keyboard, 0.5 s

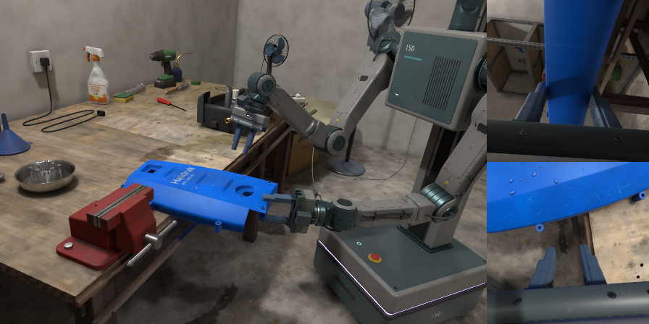R 22 414 1014, -24 94 -23, -88 -12 46, 30. L 95 480 777, -100 -6 -4, -6 100 1, 51. Camera 1087, 3 41 91, 100 -8 0

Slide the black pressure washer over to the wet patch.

R> a13 r56 w94 k5 e17 j9 z26 L> d58 w1 q3 x10
